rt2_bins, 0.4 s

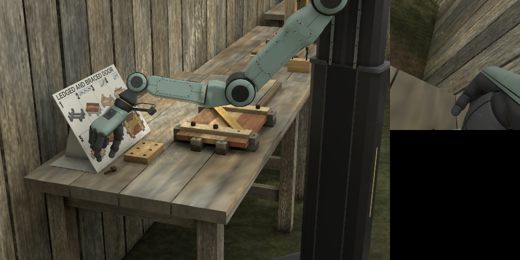R 560 -537 72, 5 -18 -98, 99 -9 7, 18, tips 19 30 149, 20 82 150, 8 53 89, -13 48 80. Base. Camera 1823 847 870, -73 -58 -36, -62 79 -1

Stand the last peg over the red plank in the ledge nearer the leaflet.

0 123 127 128 156 126 76 232 128 132 126 129 123 127 128 128 128 128 128 127 128 128 128
